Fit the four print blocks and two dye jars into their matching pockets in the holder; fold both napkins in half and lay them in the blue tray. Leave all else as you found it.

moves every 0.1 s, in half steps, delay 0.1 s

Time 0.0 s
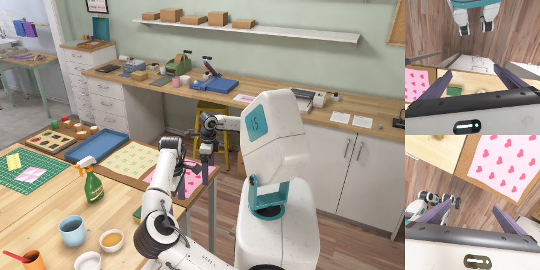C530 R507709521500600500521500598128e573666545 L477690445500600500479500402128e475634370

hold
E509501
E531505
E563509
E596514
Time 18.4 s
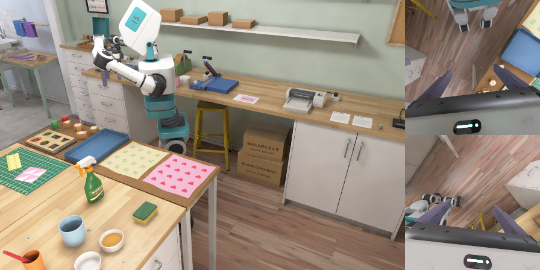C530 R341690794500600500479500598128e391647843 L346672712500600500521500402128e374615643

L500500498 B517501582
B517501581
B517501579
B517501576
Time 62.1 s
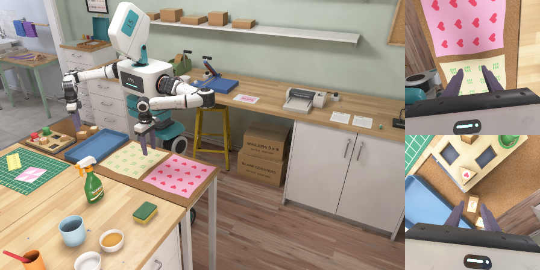C530 R315721656499600500483500598050e291666726 L431718584500600500450500413057e505648592

hold
hold
hold
R502514499
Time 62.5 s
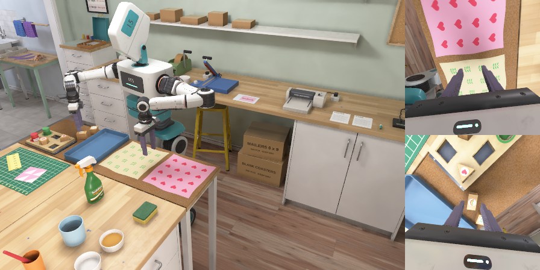C530 R315721657500600500483500599050e291667726 L431718584500600500450500413057e505648592

R500532497500502497500
R500544497
R500546500500500500500
R500540500
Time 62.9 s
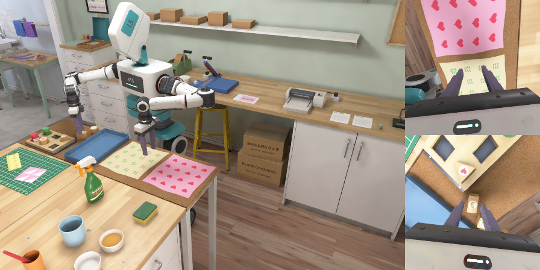C530 R316731656501600500484500599050e292670727 L431718584500600500450500413057e505648592

R500530500
R500518500
hold
hold
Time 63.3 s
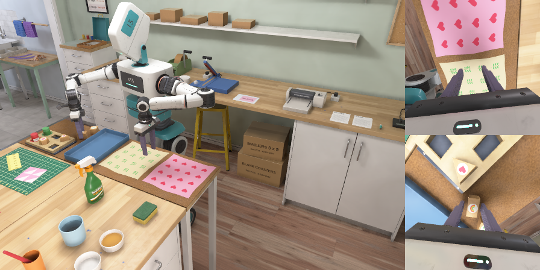C530 R316734656500600500483500599050e292672727 L431718584500600500450500413057e505648592

hold
R500500500500500500460
R500500500500500500460
R500500500500500500460
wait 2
R500500500500500500464
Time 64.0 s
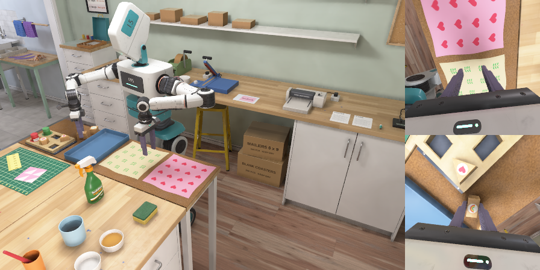C530 R316734656500600500483500599031e292672727 L431718584500600500450500413057e505648592

hold
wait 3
R500482500
R500460500500502500500
R499436498e495468494
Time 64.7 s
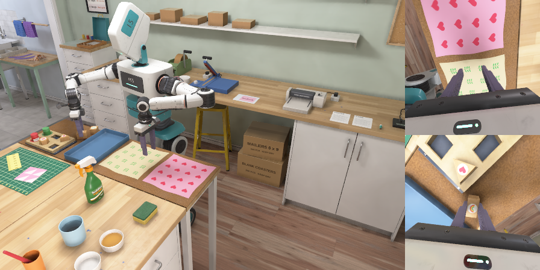C530 R316728656500600500484500599031e292670727 L431718584500600500450500413057e505648592

R494422500500504500500
R477428498500514500500
R456446498500522500500
R438470495500530500500
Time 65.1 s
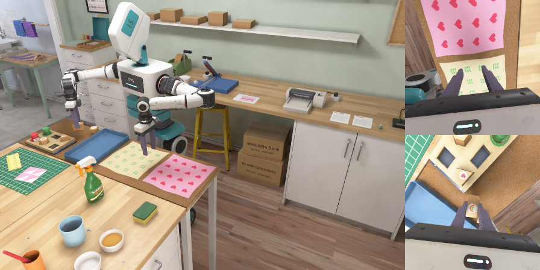C530 R311715656500600500493500600031e291663727 L431718584500600500450500413057e505648592

R427488494500534500500
R421498494501536502500
R421500494500536503500
R421500494498536501500
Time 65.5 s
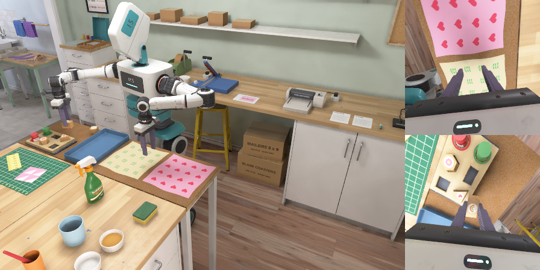C530 R294714655501600500520500598031e290662728 L431718584500600500450500413057e505648592

R421500494498536501500
R432506495500534503500
R446516496500528503500
R465534496500520500500
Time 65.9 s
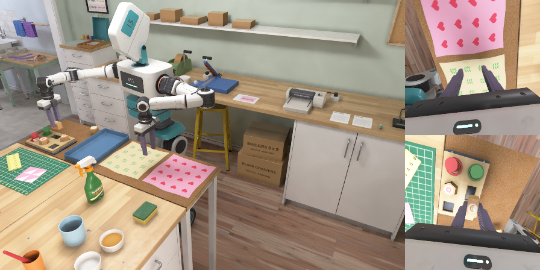C530 R279715653500600500543500590031e291662726 L431718584500600500450500413057e505648592

R479550497500512500500
R489548499
R497536500498502501500
R500518500
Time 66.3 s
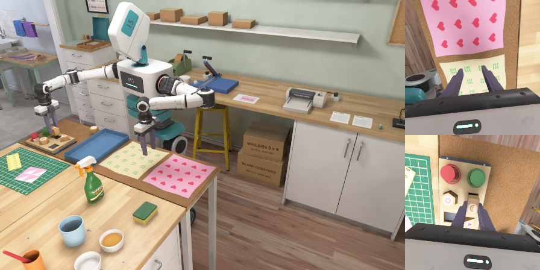C530 R276725653500600500549500587031e291666727 L431718584500600500450500413057e505648592

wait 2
R500500500
R501504502
R503508500
R503510500503500500500
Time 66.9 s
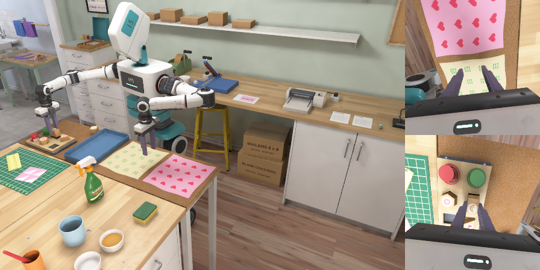C530 R277726653500600500549500587031e291667727 L431718584500600500450500413057e505648592

R500510500
R500510500
R500510500
R500510500
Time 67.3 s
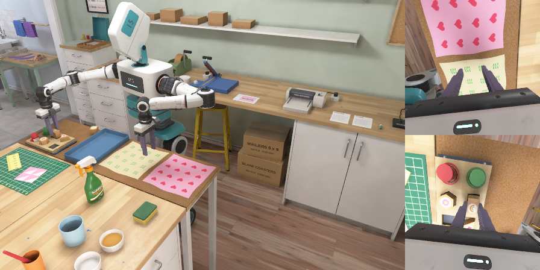C530 R277728653500600501549499587031e291667726 L431718584500600500450500413057e505648592

R500510500
R500510500
R500510500
R500510500
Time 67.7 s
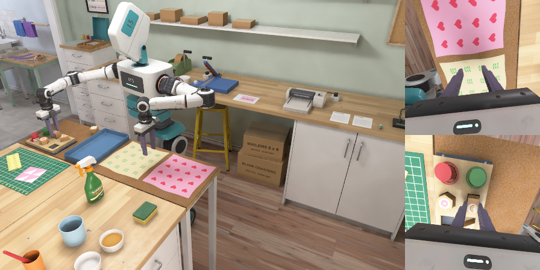C530 R277731653500600501549499587031e291668726 L431718584500600500450500413057e505648592

R500508500
R500504500
R500502500
hold
hold
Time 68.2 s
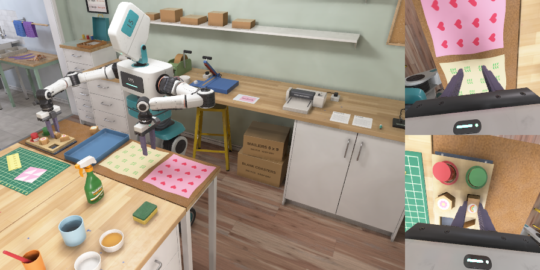C530 R277732653500600501549500587031e291669726 L431718584500600500450500413057e505648592

R500502500500498500510
R500502500500498500509
R500502500500500500500
hold
hold
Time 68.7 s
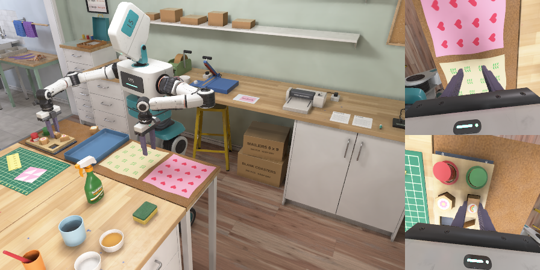C530 R277732653500600500548500588039e291669727 L431718584500600500450500413057e505648592

R500500500
hold
hold
R500484500
R500466500500498500500
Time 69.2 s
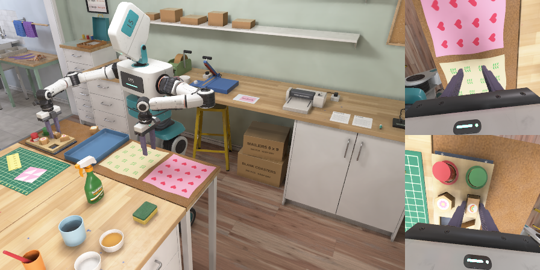C530 R277730653500600500548500588040e291668727 L431718584500600500450500413057e505648592

R507444502
R518436506500494500500
R548454517500486500500
R576480527500478500520
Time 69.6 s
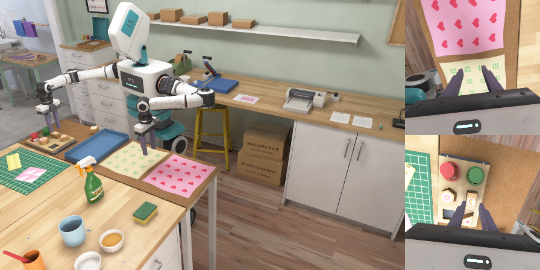C530 R282720655500600500543500590040e291664728 L431718584500600500450500413057e505648592

R591498533500474500500
R595504535502474499500
R597506533500472497500
R597506533500472497500e501500517
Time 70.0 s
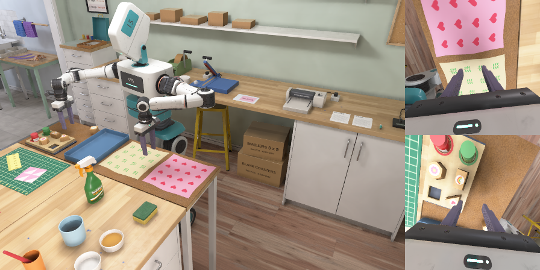C530 R302720662499600499524501597060e291665735 L431718584500600500450500413057e505648592

R597506533502472499500e501498507
R594506533502474499500
R584506528500476497500
R570504524500480497500
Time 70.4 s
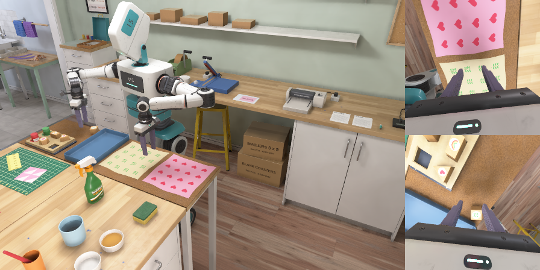C530 R323721669499600499503501600060e291665736 L431718584500600500450500413057e505648592

R551502517502484499500
R533502511502490499500
R518502506
R507500502500498497500
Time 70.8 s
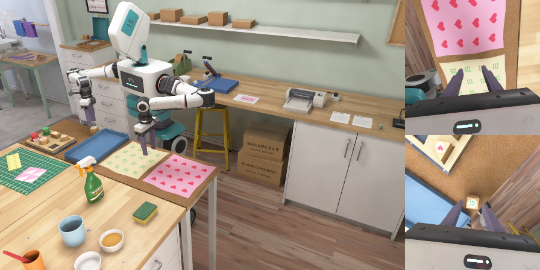C530 R330721672500600500497500600060e291666735 L431718584500600500450500413057e505648592

hold
R499500498500500500500
hold
R500504500
R500516500
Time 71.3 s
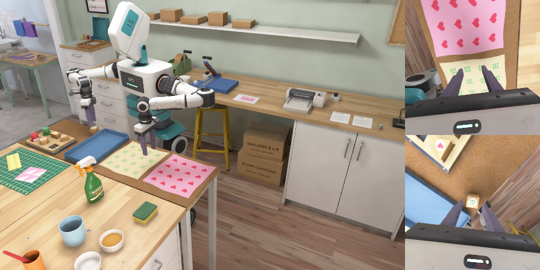C530 R330721671500600500497500600060e291666735 L431718584500600500450500413057e505648592

R500532500
R500542500
R498546501
R500542500
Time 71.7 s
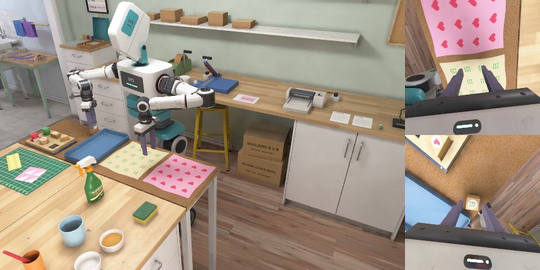C530 R330728671500600500497500600060e291670736 L431718584500600500450500413057e505648592

R499532498
R500518500
hold
hold
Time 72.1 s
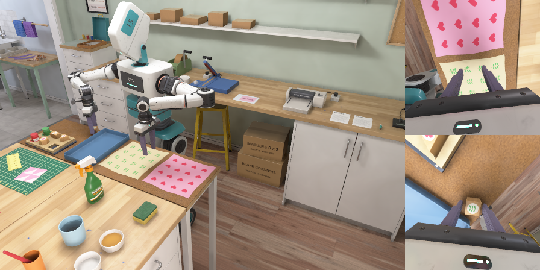C530 R330734672500600500496500600060e292672736 L431718584500600500450500413057e505648592

hold
R499498498500500500460
R499498498500500500460
R500500500500500500460
hold
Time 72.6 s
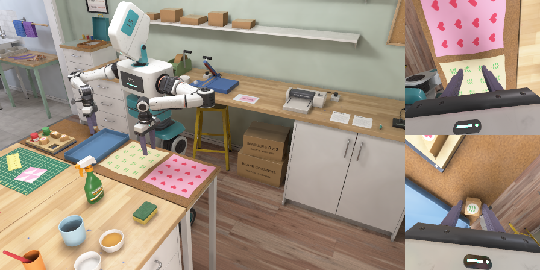C530 R329734671500600500496500600060e292672736 L431718584500600500450500413057e505648592

R500500500500500500460
R500500500500500500490
R500500500500500500490
R500500500500500500490
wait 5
R500484500
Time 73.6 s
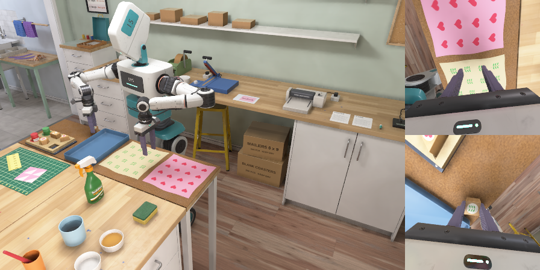C530 R330734671500600500496500600041e292672736 L431718584500600500450500413057e505648592

R500464500500502500500
R500440500
R496424495500504500500
R478426477503510500500
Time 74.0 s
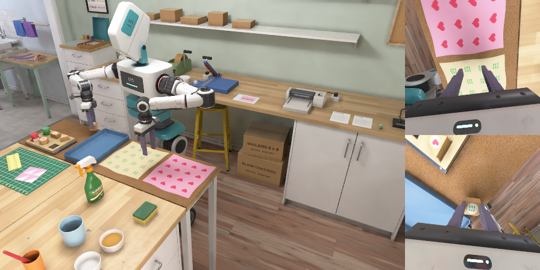C530 R329720671500600499499501600041e291667735 L431718584500600500450500413057e505648592

R457440455503516500500e496470464
R440466438500520500500e499480464
R430490431498522501500e502494462
R426500426498522501500e504498455
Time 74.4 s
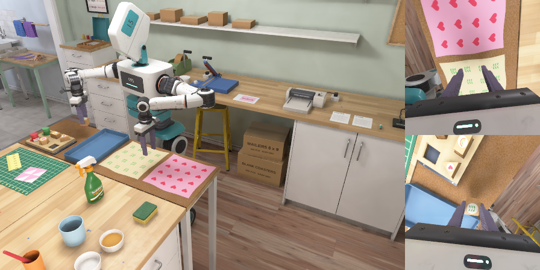C530 R315714657500600501515499599041e291663727 L431718584500600500450500413057e505648592

R425502424498522501500e505496451
R425502424498524501500
R425502424497524503500
R425502424497524503500
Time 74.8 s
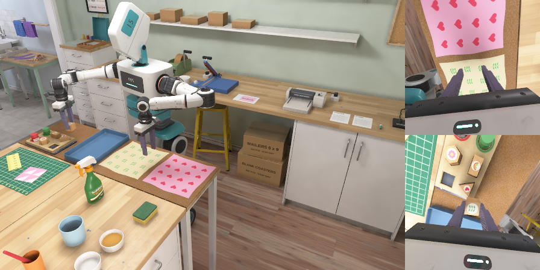C530 R301714643501600501530499595041e292662715 L431718584500600500450500413057e505648592

R425502424498524501500
R432508432500522503500
R441518443498520504500
R460538463498514504500
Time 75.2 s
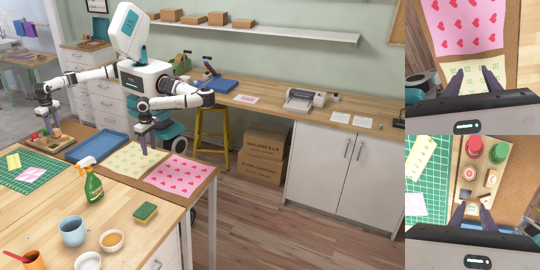C530 R287715629501600501545498589041e297660701 L431718584500600500450500413057e505648592

R479552481
R491550492498504501500
R497536497
R500518500
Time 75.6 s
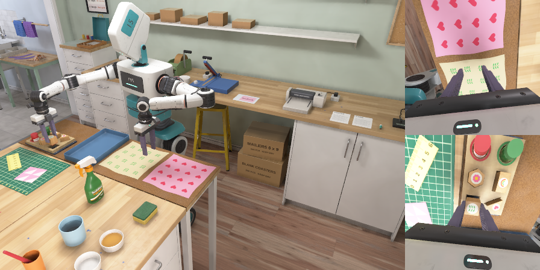C530 R285725626500600500549499587041e298664699 L431718584500600500450500413057e505648592

hold
R500500500
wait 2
R500504500
R500508500
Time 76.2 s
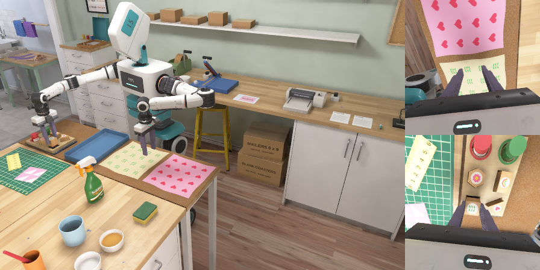C530 R284726626500600500549500587041e298665700 L431718584500600500450500413057e505648592

R500510500
R500510500
R500510500
R498510501
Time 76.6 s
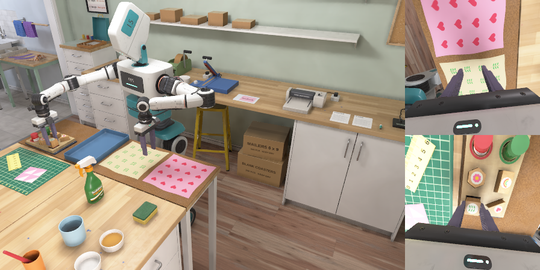C530 R284728626500600500549500587041e298666700 L431718584500600500450500413057e505648592

R500510500
R500510500
R500510500
R500510500
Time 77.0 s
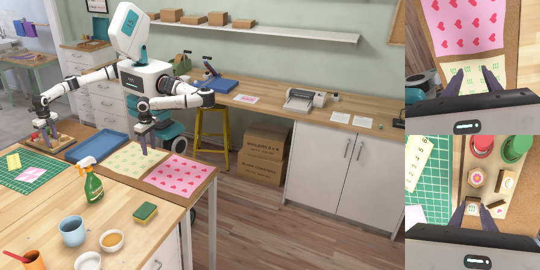C530 R284730626500600500549500587041e298667700 L431718584500600500450500413057e505648592

R500510500
R500508500
hold
R500502500
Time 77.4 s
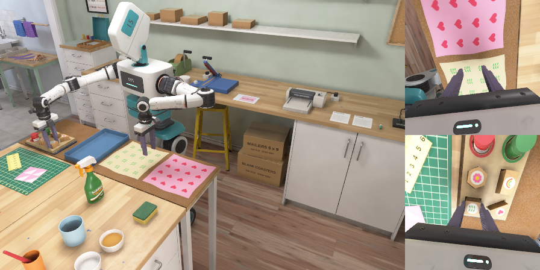C530 R284732626500600500549500587041e298667700 L431718584500600500450500413057e505648592

hold
hold
R500502500500500500510
R500502500500500500509
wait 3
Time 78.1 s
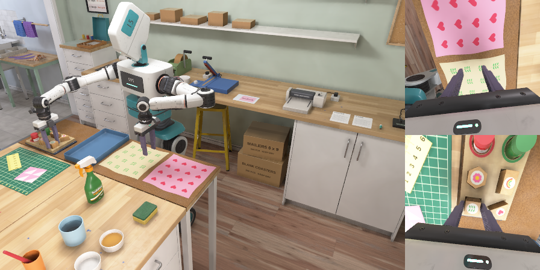C530 R284732626500600500549500587050e298668700 L431718584500600500450500413057e505648592

hold
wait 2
R499484498
R502464499
R514446498
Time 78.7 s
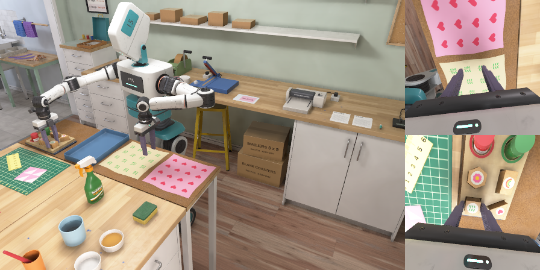C530 R285727626500600500549500587050e298666700 L431718584500600500450500413057e505648592

R531440497
R562458492
R590482489
R605496487500500500500
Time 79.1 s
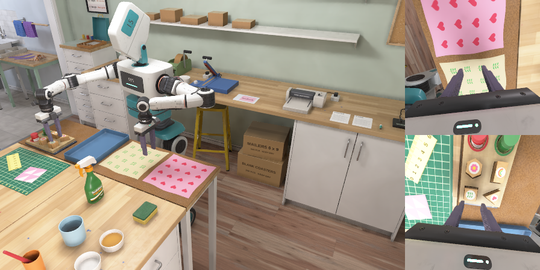C530 R300720624499600500549500587050e298663699 L431718584500600500450500413057e505648592

R606498489500500500507
R605500487
R605500487
R605500487
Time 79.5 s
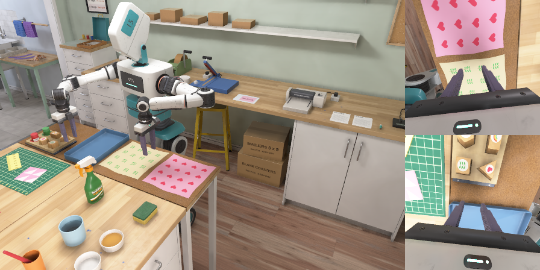C530 R320719622499600500549501587050e301664693 L431718584500600500450500413057e505648592

R605498487
R605498487
R605498487e534490453
R603498486e535480455
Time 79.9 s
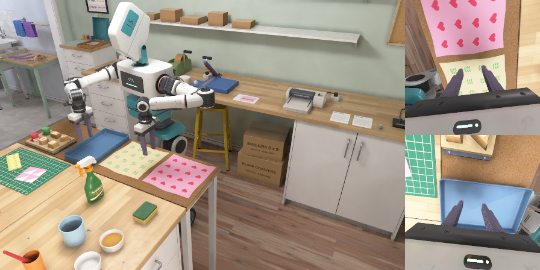C530 R343719619499600500549500587057e308664684 L431718584500600500450500413057e505648592

R603498486e541482452
R605498487e546496453
R603498488
R592498488
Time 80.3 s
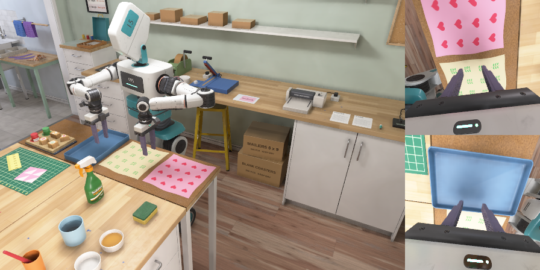C530 R368719616499600500549500587057e318662673 L431718584500600500450500413057e505648592

R577498489
R557498493499502498500
R539500496
R519500497
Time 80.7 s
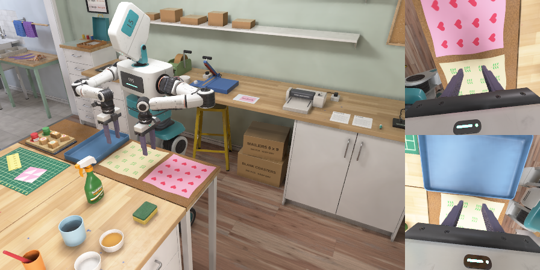C530 R379718614500600500550500587057e326662667 L431718584500600500450500413057e505648592

R504500499
hold
hold
R500518500 L500518500
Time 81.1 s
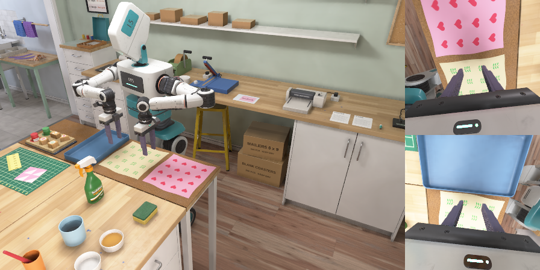C530 R379718614500600500550500587057e326662667 L431718584500600500450500413057e505648592

R501538502 L501538502
R500554503 L500554503
R500558500502500499500 L500560503
R501554502 L501556502
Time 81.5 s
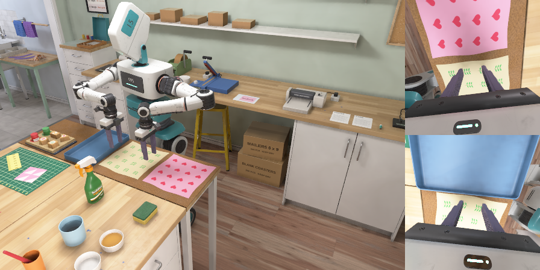C530 R379729615500600500550500587057e326667667 L431729584501600500450501413057e505650591

R500546500 L500546500
R500540500 L500538500
R500532500 L499532498498498501500
R501518502 L500518500
